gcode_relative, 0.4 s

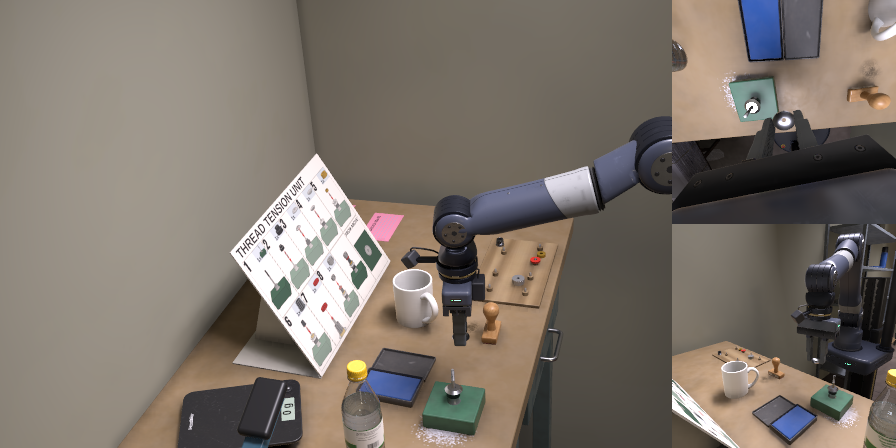R 548 195 137, -1 0 -100, 34 -94 0, 29. Camera 19 1376 1103, 47 -73 -49, -87 -49 -10

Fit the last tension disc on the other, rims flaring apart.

G91 G1 X-8.2 Y53.6 Z-9.6 A0.0 B0.0 C0.0 S21.6
